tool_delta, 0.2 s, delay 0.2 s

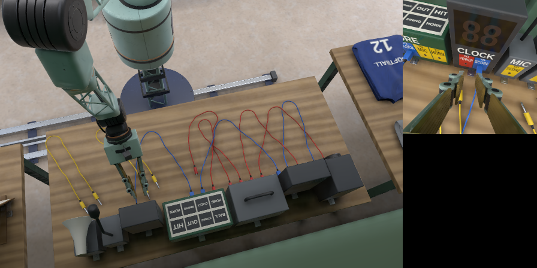R -215 1209 265, 20 77 -61, -95 -1 -32, 29. Base. Camera 1302, 2 92 38, 100 -2 0

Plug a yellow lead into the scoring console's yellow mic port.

R451443473514500484500 B500500500
